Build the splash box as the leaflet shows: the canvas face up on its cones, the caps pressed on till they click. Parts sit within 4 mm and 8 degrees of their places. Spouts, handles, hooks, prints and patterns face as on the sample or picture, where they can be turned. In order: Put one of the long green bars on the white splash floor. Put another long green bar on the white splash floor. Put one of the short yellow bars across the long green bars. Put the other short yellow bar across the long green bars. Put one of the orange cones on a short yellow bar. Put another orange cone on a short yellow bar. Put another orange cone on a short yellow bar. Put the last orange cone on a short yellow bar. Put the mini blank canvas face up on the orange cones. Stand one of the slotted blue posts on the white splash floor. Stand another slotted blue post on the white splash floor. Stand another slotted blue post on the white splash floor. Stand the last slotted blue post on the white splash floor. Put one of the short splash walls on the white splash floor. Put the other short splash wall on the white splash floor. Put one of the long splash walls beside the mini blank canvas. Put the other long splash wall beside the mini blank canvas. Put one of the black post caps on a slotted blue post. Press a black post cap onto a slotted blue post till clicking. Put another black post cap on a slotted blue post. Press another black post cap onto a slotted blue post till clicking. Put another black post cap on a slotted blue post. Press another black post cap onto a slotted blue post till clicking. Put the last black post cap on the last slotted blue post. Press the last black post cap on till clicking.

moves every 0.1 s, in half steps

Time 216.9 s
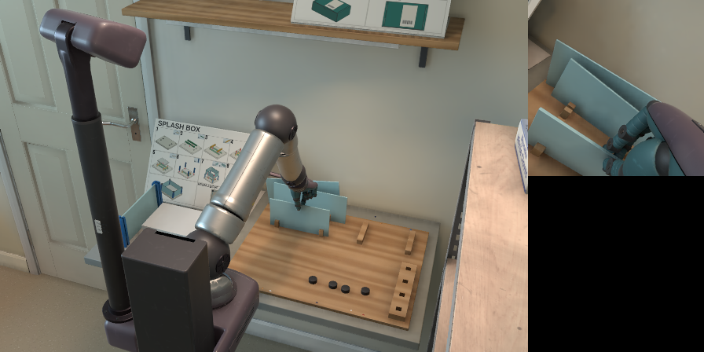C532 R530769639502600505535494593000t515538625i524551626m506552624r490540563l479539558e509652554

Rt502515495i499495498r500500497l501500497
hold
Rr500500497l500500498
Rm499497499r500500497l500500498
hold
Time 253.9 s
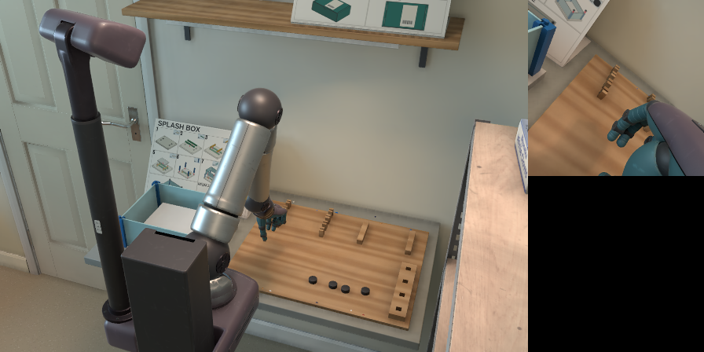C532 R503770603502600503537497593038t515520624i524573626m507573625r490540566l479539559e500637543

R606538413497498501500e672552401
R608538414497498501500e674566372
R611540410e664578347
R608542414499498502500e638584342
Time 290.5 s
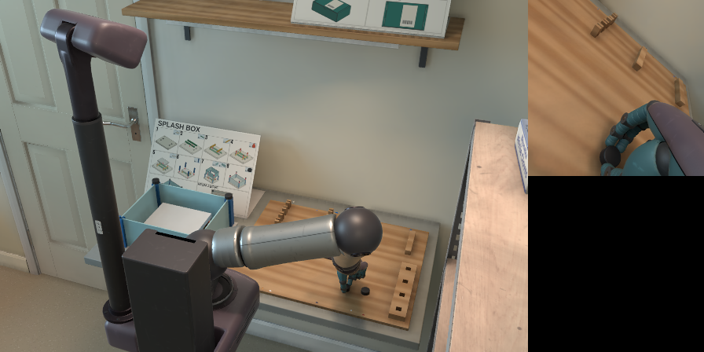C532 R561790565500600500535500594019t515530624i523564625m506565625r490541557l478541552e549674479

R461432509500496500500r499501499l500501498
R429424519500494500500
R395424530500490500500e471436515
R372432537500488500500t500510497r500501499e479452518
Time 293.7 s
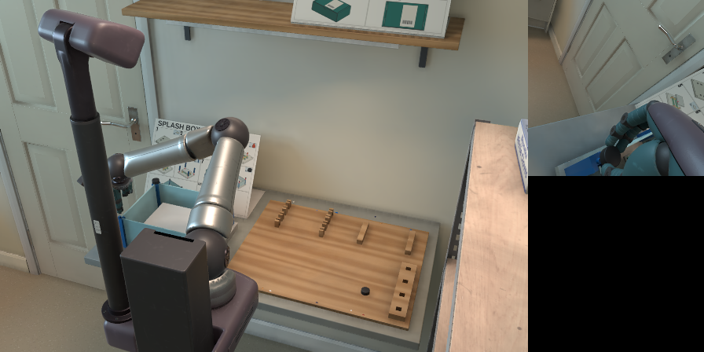C532 R385756616499600500466499594019t514530624i523564625m506565625r490543556l478542551e480671576

hold
R499510497500500500500
hold
hold
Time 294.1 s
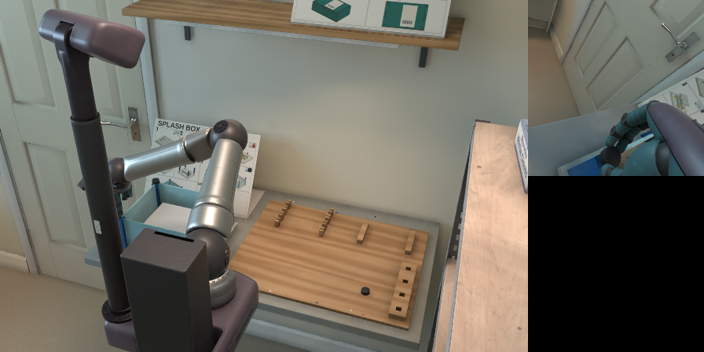C532 R385758616499600500466499594019t514530624i523564625m506565625r490543556l478542551e479673577

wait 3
R503498497
R506496496
hold
hold
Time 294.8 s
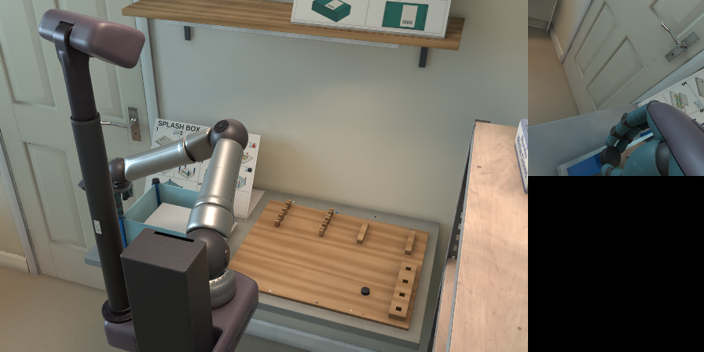C532 R385758616499600500466499594019t514530624i523564625m506565625r490543556l478542551e479673577

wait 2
R501504496502500501500
R501508496504500501500
R501510496
hold
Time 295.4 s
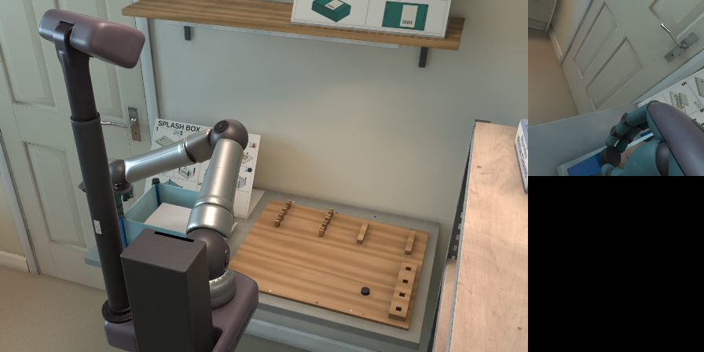C532 R385759616499600502466498594019t514530624i523564625m506565625r490543556l478542551e479673577

R501504498
R501502498
R501502498
R501502496
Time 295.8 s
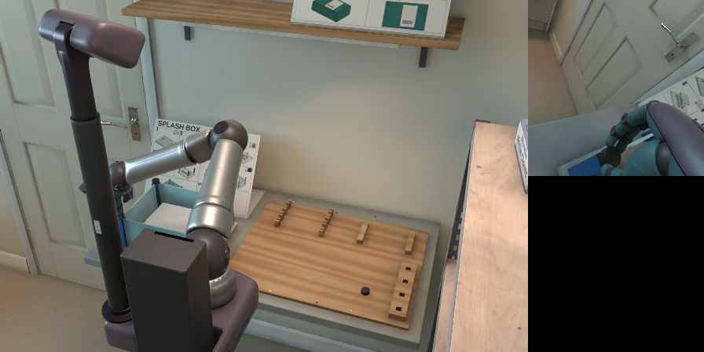C532 R385760616499600502466498594019t514530624i523564625m506565625r490543556l478542551e479674577

hold
R503500497
R503502497
R501504498
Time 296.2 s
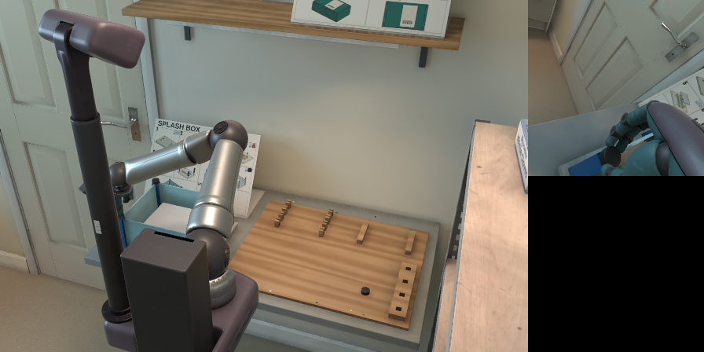C532 R386760616499600502466498594019t514530624i523564625m506565625r490543556l478542551e479674577

R501504498
hold
hold
hold
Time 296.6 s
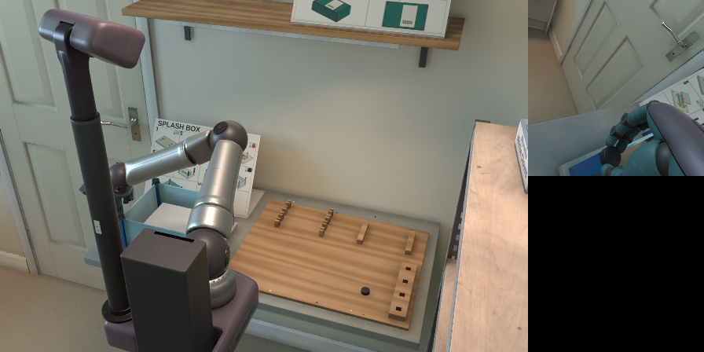C532 R386761616499600502466498594019t514530624i523564625m506565625r490543556l478542551e479674578

Rt501505499i500497499m500498499
Rt499500500i500499500m500499500
Rt500498500i500502500m500502500
Rt500497500i500503500m500503500
hold
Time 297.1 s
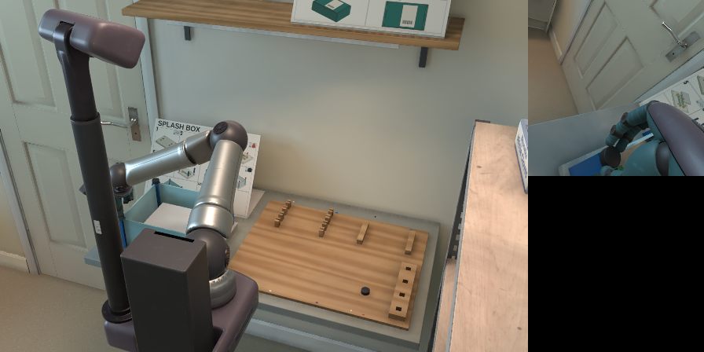C532 R386761616499600502466498594023t514528624i524565625m506567625r490543556l478542551e479674578

Rt500499500
Ri500502500r500500503l500498504
R501496496t501499500r500499503l500499503
R501492496i500501500r500498507l501498506
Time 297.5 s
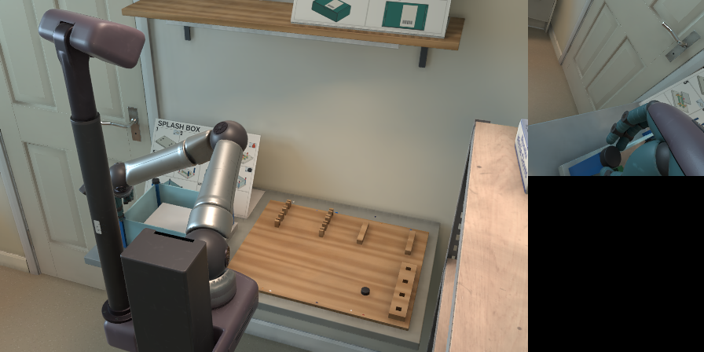C532 R386761616499600502466498594027t515526624i524568625m506568625r490542559l478541553e479674578

R501484496r500499504l500500503
R501480498t500504500i500495500m500496500r500499507l501499505
R503476499498500499500
R503480499497500497500t500504500i500495500l501499503
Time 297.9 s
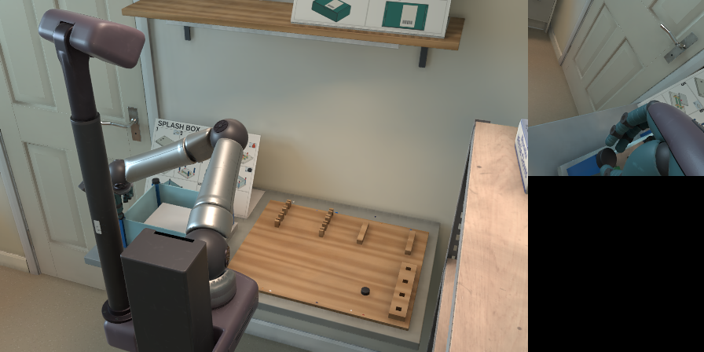C532 R386758616499600502466498594021t515528624i524565625m506565625r490540565l479540559e479673577

R503486499t500504500i500495500m500496500r500500501
Ri500495500e501504503
Rt500503500i500495500m500496500
R501500498t500504500i500495500m500496500
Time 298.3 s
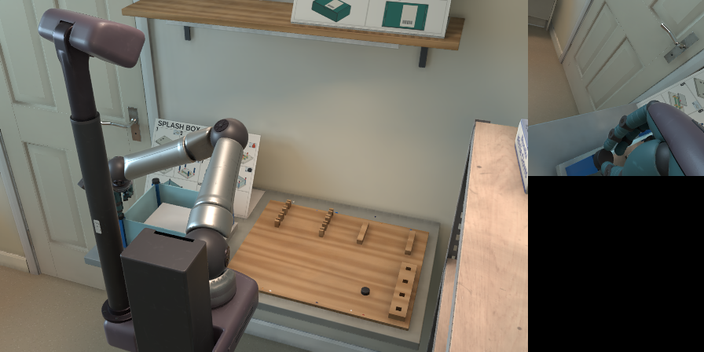C532 R386757616500600501466500594012t515533624i524558626m506561625r490540566l479539560e479672577

Ri500495500m500496500
R501504498t500504500i500494500m500496500
R501506496t500504500i500494499m500496500
R501510496t500504500m500496500
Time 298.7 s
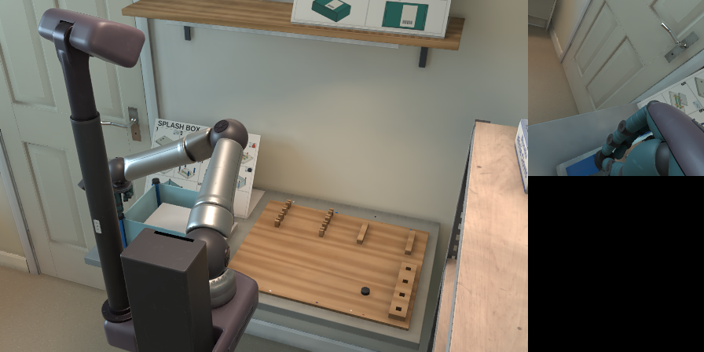C532 R386758616500600501466500594001t515537624i524551625m506556625r490540566l479539560e479673577

R501516496t500504500i500498500m500496500
R503520499t500504500m500496500
R503526497t500506498i499499499m500498499
R505532498t500507497i499499499r500500498l500500499
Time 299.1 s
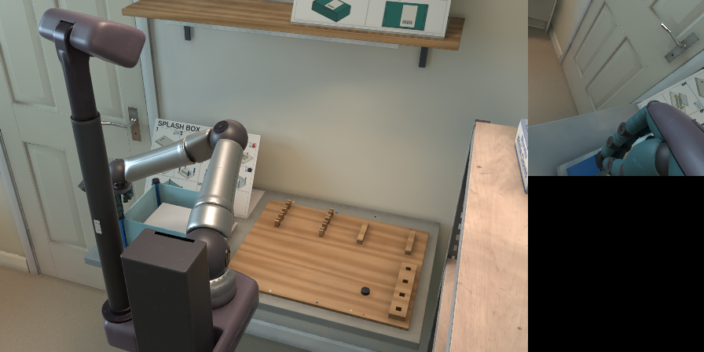C532 R385759616500600501466499594000t515538625i523549625m506551624r490540566l479539560e479673577

R505538498l500500498
R507538498r500500497
hold
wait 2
R507532498
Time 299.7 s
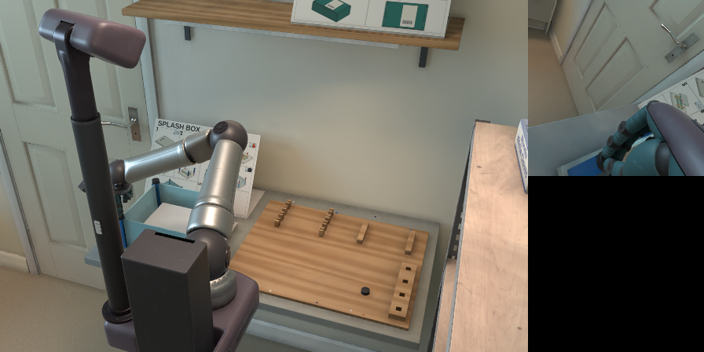C532 R385759616499600502466498594000t514537624i523549624m506551624r490540563l479539558e478674578

R507524498
R505516498
R505510498
R505508498
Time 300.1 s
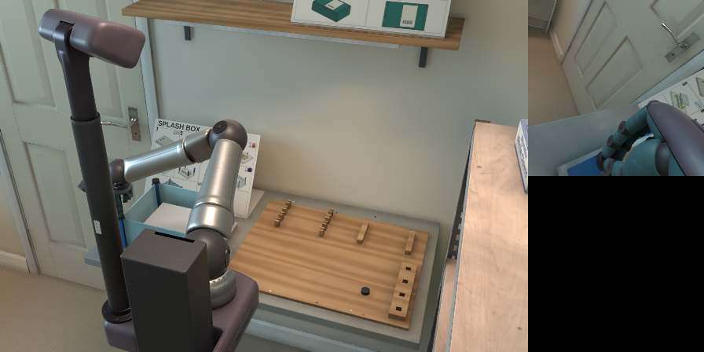C532 R385759616500600501466499594000t514537624i523549624m506552624r490540563l479539558e478673577

Rt502508498l500501499
R506506496
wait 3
R503500497t501505498i500501500m500501500
R503492497t501497500i501508501m500508501r500500501l501500501
